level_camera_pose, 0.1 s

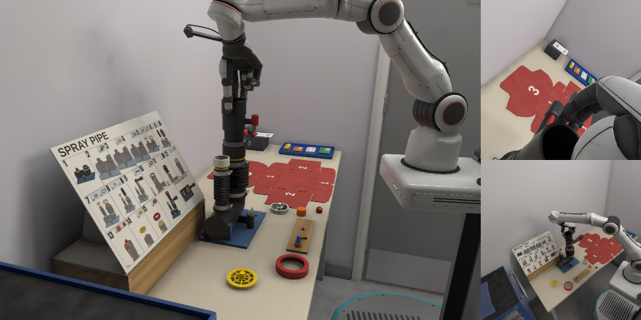R -17 200 1134, 0 100 -1, 27 1 96, 68, tips 23 21 177, 33 110 178, 8 110 177, -14 61 79, -31 59 72. Base. Camera 586, 0 32 95, 100 -1 0
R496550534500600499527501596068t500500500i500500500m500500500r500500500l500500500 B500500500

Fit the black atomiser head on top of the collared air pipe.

R496551533500600499527501596069t500499500i500501500m500501500r500500499l501500501
